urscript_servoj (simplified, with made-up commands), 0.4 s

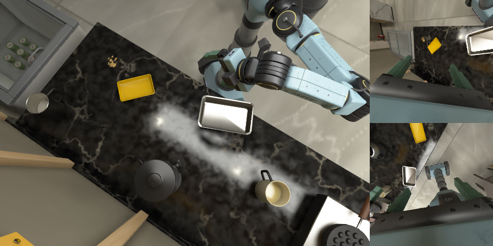R joints 148 -14 -111 38 -28 115 -125, 350 69 702, 0 0 -100, 0 -100 0, 110. L joints 49 109 -18 119 -45 75 -121, 314 360 548, 41 -49 -77, -42 65 -64, 95. Torso joints 487. Camera 467 641 1199, -4 -21 -98, -98 21 -1
right: servoj([2.5859, -0.2383, -1.9315, 0.6599, -0.4865, 2.0087, -2.1763])
right: rq_move(0)
left: servoj([0.8543, 1.8960, -0.3113, 2.0813, -0.7872, 1.3044, -2.1105])
left: rq_move(34)
set_torso([0.487])

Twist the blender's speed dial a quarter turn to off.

right: servoj([2.5866, -0.2354, -1.9316, 0.6636, -0.4865, 2.0072, -2.1765])
left: servoj([1.0931, 2.0822, -0.9222, 2.2237, -0.6758, 0.7645, -2.1505])
left: rq_move(48)
